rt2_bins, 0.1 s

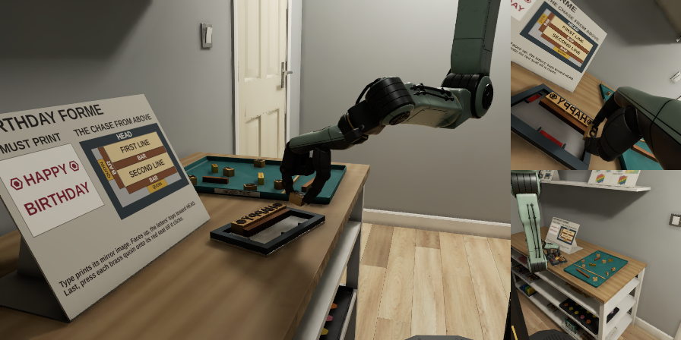R 345 364 70, 23 -2 -97, 97 -9 23, 14, tips 20 32 149, 21 77 150, 8 54 76, -13 52 67. Base. Camera -54 1205 349, 50 -83 -24, -86 -51 0

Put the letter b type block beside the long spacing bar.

0 128 128 128 128 128 128 255 128 128 128 128 128 128 128 128 128 128 128 128 128 128 128
